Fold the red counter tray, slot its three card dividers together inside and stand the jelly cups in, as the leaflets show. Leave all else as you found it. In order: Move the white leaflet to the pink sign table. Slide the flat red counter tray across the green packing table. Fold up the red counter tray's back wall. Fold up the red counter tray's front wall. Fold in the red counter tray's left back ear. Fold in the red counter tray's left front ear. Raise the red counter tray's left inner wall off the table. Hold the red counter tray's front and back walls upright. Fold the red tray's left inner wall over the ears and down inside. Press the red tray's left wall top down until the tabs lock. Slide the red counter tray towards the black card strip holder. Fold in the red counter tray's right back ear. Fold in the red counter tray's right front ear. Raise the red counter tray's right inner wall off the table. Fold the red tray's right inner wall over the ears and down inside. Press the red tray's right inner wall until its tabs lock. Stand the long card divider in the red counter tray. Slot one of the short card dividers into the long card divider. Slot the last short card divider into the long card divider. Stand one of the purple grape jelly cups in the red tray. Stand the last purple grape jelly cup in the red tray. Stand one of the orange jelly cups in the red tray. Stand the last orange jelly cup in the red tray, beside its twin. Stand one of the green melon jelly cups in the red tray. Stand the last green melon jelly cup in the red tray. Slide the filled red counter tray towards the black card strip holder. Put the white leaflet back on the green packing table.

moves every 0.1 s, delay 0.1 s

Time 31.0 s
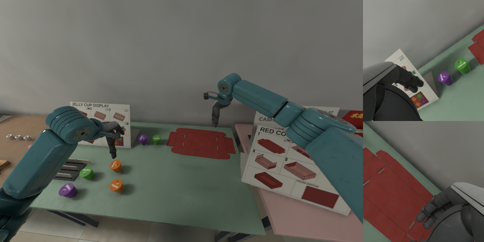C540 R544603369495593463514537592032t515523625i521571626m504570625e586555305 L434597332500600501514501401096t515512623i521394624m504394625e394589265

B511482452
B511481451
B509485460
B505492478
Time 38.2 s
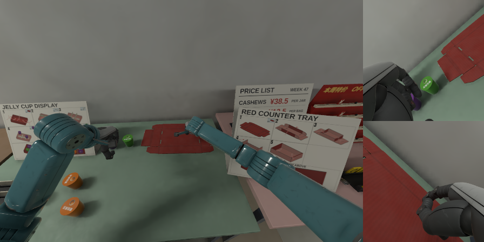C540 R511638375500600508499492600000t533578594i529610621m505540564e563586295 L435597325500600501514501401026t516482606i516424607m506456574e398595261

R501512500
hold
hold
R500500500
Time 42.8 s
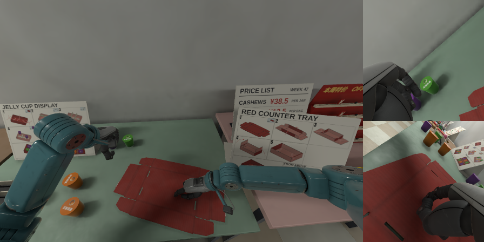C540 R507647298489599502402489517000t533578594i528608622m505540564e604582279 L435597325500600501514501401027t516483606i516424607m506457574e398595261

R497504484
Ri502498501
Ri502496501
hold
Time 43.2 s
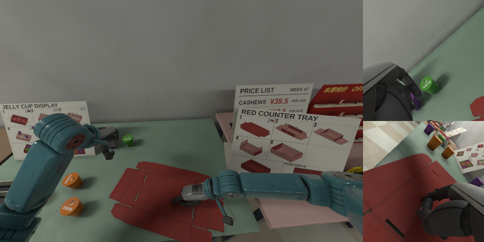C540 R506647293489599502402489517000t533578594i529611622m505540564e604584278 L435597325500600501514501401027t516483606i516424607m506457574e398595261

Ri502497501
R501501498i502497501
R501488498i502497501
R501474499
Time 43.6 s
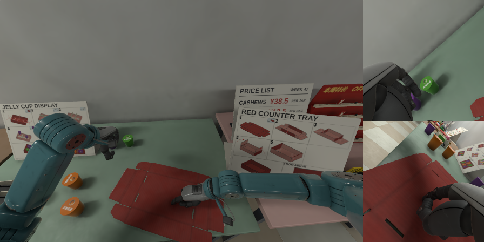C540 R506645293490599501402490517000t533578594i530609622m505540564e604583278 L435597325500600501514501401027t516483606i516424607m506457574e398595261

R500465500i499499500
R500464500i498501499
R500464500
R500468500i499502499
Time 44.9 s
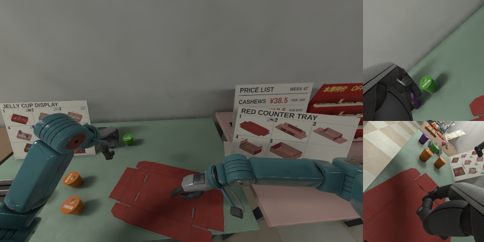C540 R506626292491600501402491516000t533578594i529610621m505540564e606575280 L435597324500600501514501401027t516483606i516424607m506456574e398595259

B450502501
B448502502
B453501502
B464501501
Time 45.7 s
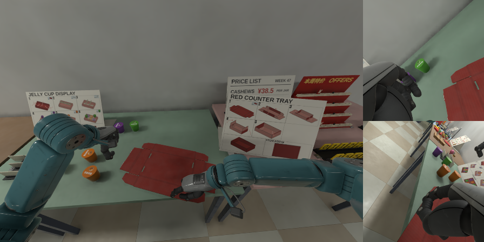C540 R507625293491600501402491516000t533578594i529610621m505540564e606576281 L435597324500600501514501401027t516483606i516424607m506456574e398595260

hold
hold
hold
hold
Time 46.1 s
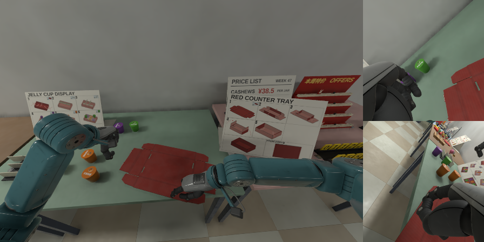C540 R507625293491600501402491516000t533578594i529610621m505540564e606576282 L435597325500600501514501401027t516483606i516424607m506456574e398595261

R500493510500502500500 L517509511499507500500
R501487521500505500500 L534519523497513501500
R501494536500508500500 L543525529496516501500
R501505546500510500500 L543525529497516500500
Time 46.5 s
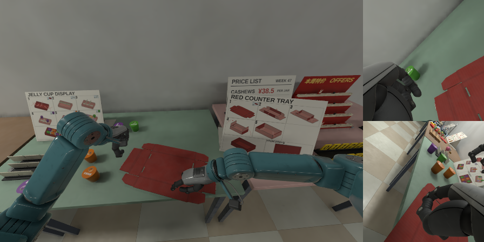C540 R507622299491600502403491521000t533578594i529610621m505540564e606574283 L444602330499600498502498400027t516483606i516424607m506456574e402596264

R501511550500512500500 L543525528498517500500
R502512550500512500500 L543525529498517500500
R501516543500510500500 L544526529497517500500
R501522533501508500500 L544525529497517500500
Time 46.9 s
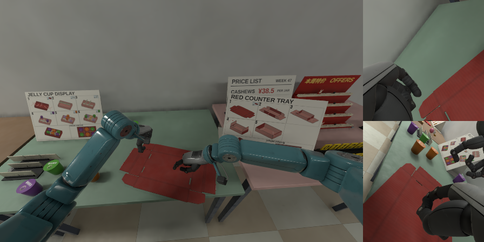C540 R508628321492600502408492538000t533578594i529610621m505540564e601575287 L464614343497600493475492403027t516483606i516424607m506456574e416595274

R501529518 L544525529497517500500
R501533507 L543525529498517500500
R501533501 L542526528498516500500
R500530500e494510497 L538526525498515500500
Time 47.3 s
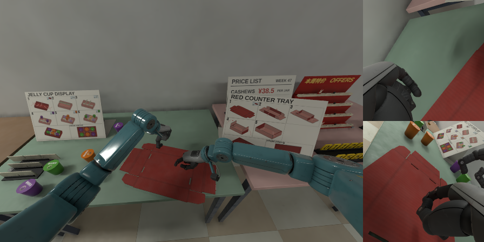C540 R508641326492600503409491541000t533578594i529610621m505540564e598580286 L482625355494599489453487413027t516483606i516424607m506456574e431589283

R501525499e496507498 L528528518499511500500
R504521499 L517531511500506500500e520491507
R505519498 L508535505e509495504
R506522498i500498501 L502533503e503497502
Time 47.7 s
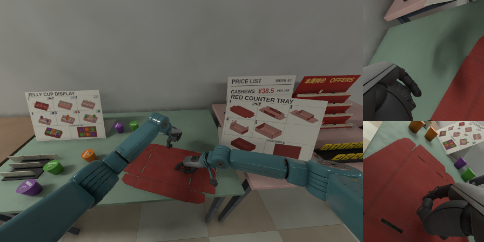C540 R508648326490599504409489541000t533578594i529612620m505540564e597582285 L490636360492599488444485419027t516483606i516424607m506456574e440585287

R504521498i499496502 L499522502e500500501
R503518498i499492504 L499509502
Ri498489505
hold
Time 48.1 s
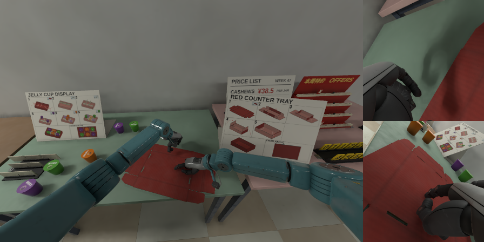C540 R509649327485599506410484541000t533578594i530619617m505540564e598583284 L490643361492599488444486418027t516483606i516424607m506456574e441584288

Ri498487506
Ri498486506
Ri498485506
Ri498484506 L499501503
Ri498483507
Ri497482507
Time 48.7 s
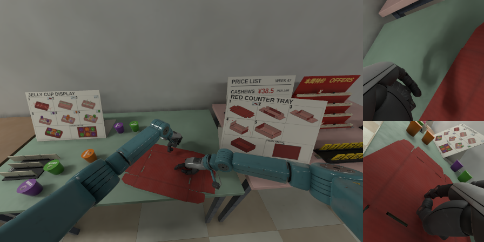C540 R509649327485599506410483541000t533578594i530617618m505540564e598583284 L490643361492599488444486418027t516483606i516424607m506456574e441584288

Ri497481507 L500501502
Ri497483506
Ri497482506
R501513499i497481506 L499495501
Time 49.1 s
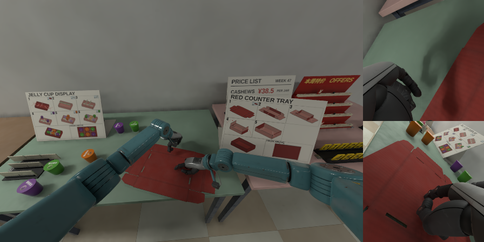C540 R508649327484599506410483541000t533578594i529615619m505540564e598583284 L490643361492599488444486418027t516483606i516424607m506456574e442584288

R498506500i497480506 L499483501
R492503501i498480506 L498475502
R485504504i498481506 L497474502
R480508506i498485504 L493479503
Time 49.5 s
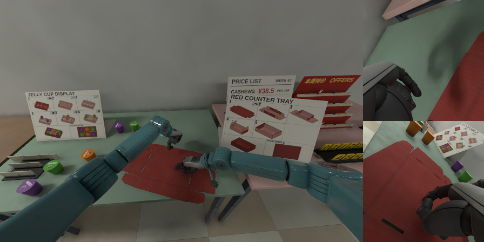C540 R506647327486599506410485541000t533578594i528604623m505540564e595583286 L490636361492599489444486418027t516483606i516424607m506456574e439582289

R477511506i498490503 L487486505
R477513507 L482491507
R477514507i500498501 L480495508
R483512505i500502500 L479496508
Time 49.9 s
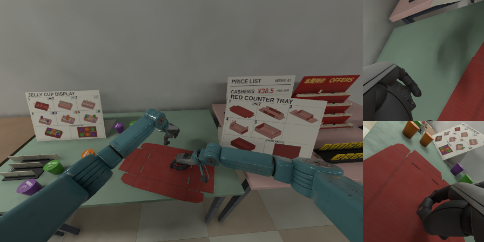C540 R496646331486599505410485541000t533578594i527593626m505540564e586585290 L484630363492599489444486418027t516483606i516424607m506456574e434581290

R493505501i500504499 L477498509
R501494498i500506499 L482498507
R501480499i501506498 L491499504
R498467501i501507498
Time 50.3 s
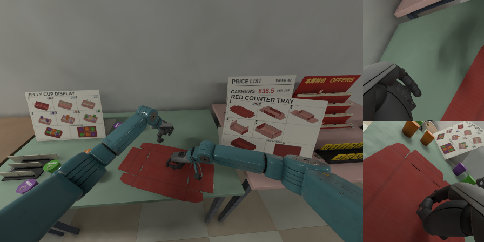C540 R494644330490599504409490541000t533578594i527598625m505540564e585583291 L477628365492599488444486418027t516483606i516424607m506456574e432579289

R497464501i502508497
R498471501i501508497 L500500500
R499485500
hold
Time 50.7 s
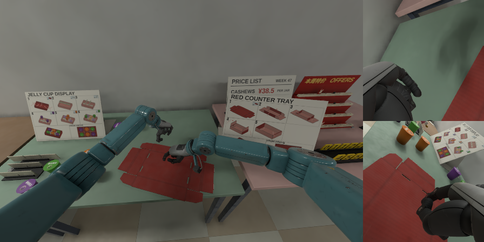C540 R493631331492600504409491541000t533578594i528608622m505540564e586579294 L476628366492599488444486418027t516483606i516424607m506456574e432579290

hold
R500500500
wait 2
L500501499
hold
L500500499
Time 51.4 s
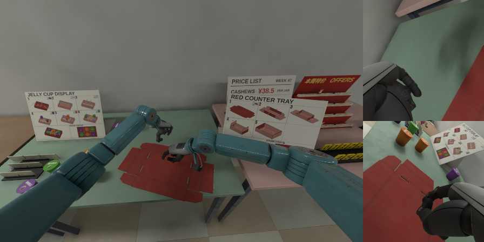C540 R493630331492600504409491541000t533578594i528609621m505540564e586579294 L476628365492599488444486418027t516483606i516424607m506456574e431580289

hold
hold
hold
L491501498500496500500
L482501496500492500500
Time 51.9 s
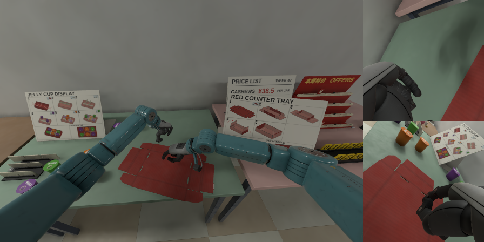C540 R493630331492600504409491541000t533578594i528609621m505540564e586579294 L476628365492599488444486418027t516483606i516424607m506456574e431580289

L477501495500490500500
L479500496500490500500
L487500498500493500500
L495500499
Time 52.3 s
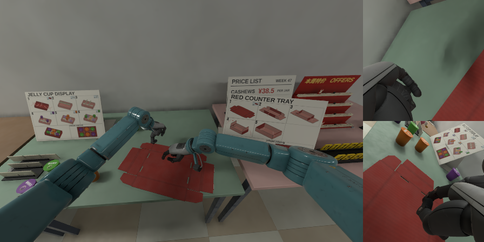C540 R493631331492600504409491541000t533578594i528609621m505540564e586579294 L467628364494599488457486411027t516483606i516424607m506456574e424583286

hold
hold
B500500499
B499504492
B497510478
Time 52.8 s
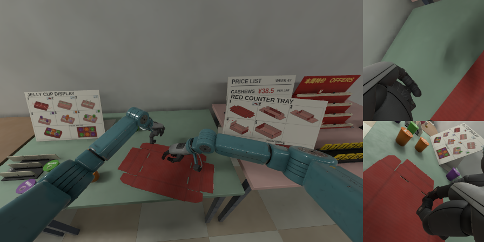C540 R493631331492600504409491541000t533578594i528609621m505540564e586579294 L467628363494599487457486411027t516483606i516424607m506456574e423583286

B495517462
B493523448
B492528439
B491530433
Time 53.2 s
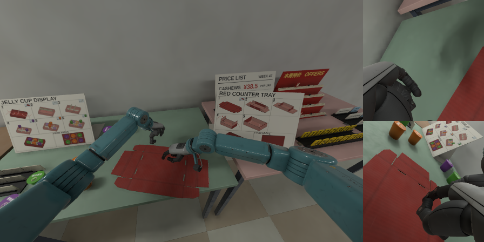C540 R493631331492600504409491541000t533578594i528609621m505540564e586579294 L467628363494599487457486411027t516483606i516424607m506456574e424583286

B491531431
B492530433
B493527439
B493523449
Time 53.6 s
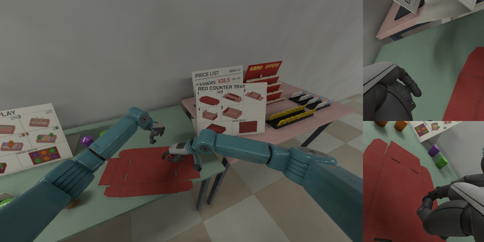C540 R493630331492600504409491541000t533578594i528609621m505540564e586579294 L467628364494599487457486411027t516483606i516424607m506456574e424583286

B495517462
R500500500 B497510478
B499503492
hold
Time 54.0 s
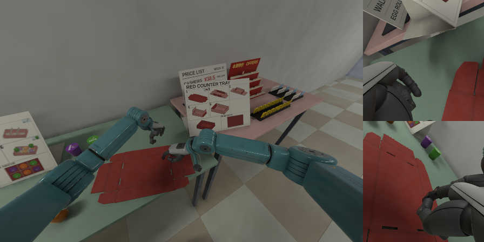C540 R493631331492600504409491541000t533578594i528609621m505540564e586579294 L467628363494599488457486411027t516483606i516424607m506456574e424583286

hold
hold
hold
R499487500
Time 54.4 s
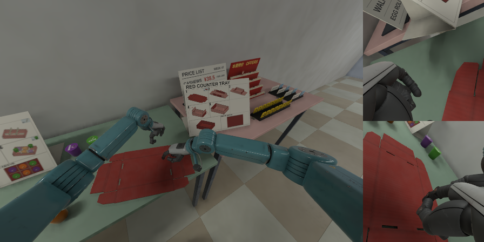C540 R493631331492600504409491541000t533578594i528609621m505540564e586579294 L467628363494599488457486411027t516483606i516424607m506456574e424583286

R497475501500499500500
R492479503500494500500
R488493504500487500500 L497500499500499500500
R485503506500483500500 L484503497500493500500
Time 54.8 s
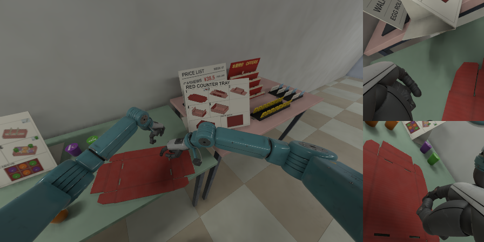C540 R490624332492600503406491533000t533578594i528609621m505540564e583575297 L467628363494599488458486411027t516483606i516424607m506456574e423583286

R483508507500483500500 L469506494500486500500
R482511507500483500500 L462508492500482500500
R483513506500483500500 L465510492500483500500
R487516505500486500500 L475516494499488500500
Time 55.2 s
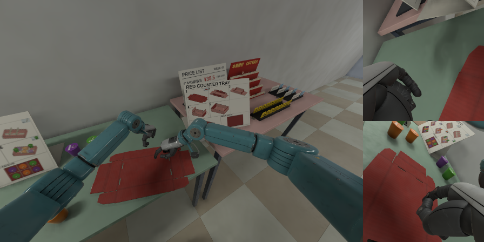C540 R483628335491600501401491508000t533578594i528609621m505540564e573576300 L453631361497599487478487403027t516483606i516424607m506456574e415587280

R490521504500490500500 L485523497499494500500
R494527503 L494528499
R497531501 L498529500
R499532500 L500519499
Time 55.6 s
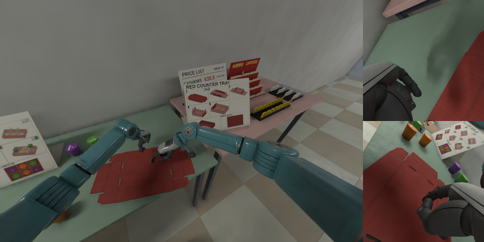C540 R480638336491600499400491499000t533578594i528609621m505540564e565580299 L449642360498599486484486402027t516483606i516424607m506456574e415591278

R501529500
R502524500 L501500500
R504520501
R505520501
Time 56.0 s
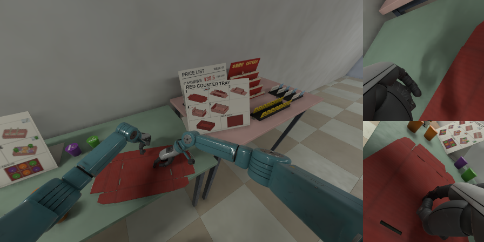C540 R480647337490599500401490500000t533578594i530612620m505540564e562585296 L449644360498599486483486402027t516483606i516424607m506456574e415591278

R505524500i499498501e494505497
R504523499i498495503
Ri497491505
R501517498i497488506
